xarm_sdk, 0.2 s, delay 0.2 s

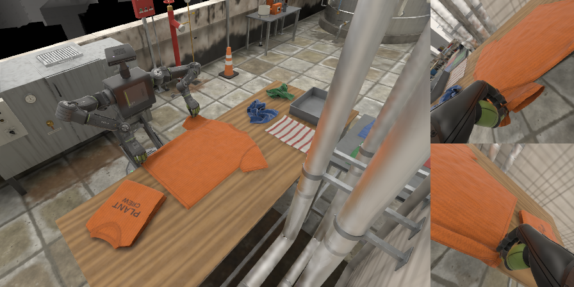R 468 -229 52, 1 -1 -100, 100 0 1, 0, tips 15 51 119, 21 55 125, 4 55 124, -12 51 122, -28 53 110. L 364 261 68, 0 -1 -100, -100 0 0, 0, tips 16 -46 121, 21 -59 126, 4 -56 124, -12 -53 122, -27 -55 109. Base. Camera 1524 -588 1113, -54 49 -68, 70 71 -4
right.set_servo_cartesian([468.4, -229.0, 52.3, 179.6, 0.3, 90.0])
right.set_gripper_position(0)
right.move_thumb(14.6, 51.2, 118.9)
right.move_index(20.9, 54.7, 124.9)
right.move_middle(4.4, 55.3, 124.0)
right.move_ring(-12.2, 50.9, 121.8)
right.move_little(-27.8, 53.4, 109.6)
left.set_servo_cartesian([364.4, 261.0, 68.4, 179.8, -0.5, -90.0])
left.set_gripper_position(0)
left.move_thumb(15.7, -45.6, 121.3)
left.move_index(21.1, -59.0, 125.5)
left.move_middle(4.0, -55.7, 123.6)
left.move_ring(-12.1, -53.0, 121.6)
left.move_little(-27.5, -55.1, 109.2)
base.move(0.0, 0.0, 0.0)

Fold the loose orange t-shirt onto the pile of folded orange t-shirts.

right.set_servo_cartesian([471.6, -230.7, 62.4, 179.5, 0.3, 90.0])
right.move_thumb(17.9, 65.0, 111.4)
right.move_index(19.6, 40.4, 118.2)
right.move_middle(4.8, 49.3, 121.3)
right.move_ring(-12.2, 51.6, 121.7)
right.move_little(-27.7, 53.4, 109.6)
left.set_servo_cartesian([374.0, 261.3, 91.3, 179.9, -0.5, -90.0])
left.move_thumb(18.7, -66.6, 110.2)
left.move_index(19.9, -41.1, 118.3)
left.move_middle(4.0, -51.1, 121.4)
left.move_ring(-12.1, -53.7, 121.6)
left.move_little(-27.4, -55.0, 109.2)
base.move(0.1, 0.0, 0.0)
